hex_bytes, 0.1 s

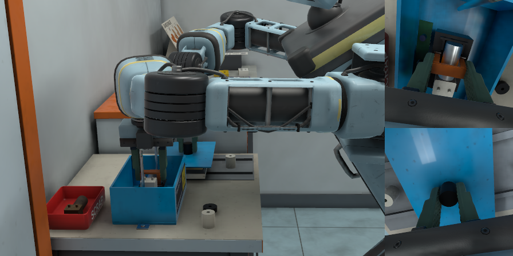R -27 434 1348, 0 100 -1, -100 0 10, 23. L -105 422 1131, 1 100 9, 100 -1 -9, 43. Base. Camera 1290, -1 27 96, 100 4 0

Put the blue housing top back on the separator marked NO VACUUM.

800800800800800800FFF7F17FF805800800800B24800800800
